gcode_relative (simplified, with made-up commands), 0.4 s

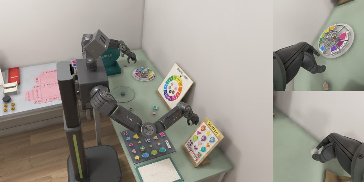R 668 -245 65, 0 0 -100, 100 0 0, 9, tips 13 23 104, 13 52 105, 5 38 53, -8 36 47, -19 35 43. L 456 546 84, 2 13 -99, -98 18 1, 23, tips 13 -15 104, 13 -64 105, 6 -37 62, -9 -33 55, -18 -33 49. Base. Camera -49 -1219 1265, 24 74 -64, 96 -27 5

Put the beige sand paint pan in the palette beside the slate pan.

T1 G91 G1 X0.0 Y0.0 Z0.0 A0.0 B0.0 C0.0 S0.0
T2 G91 G1 X-27.2 Y54.0 Z-31.4 A7.2 B-0.4 C17.7 S23.2
T2 M100 (little) -0.4 0.1 0.9
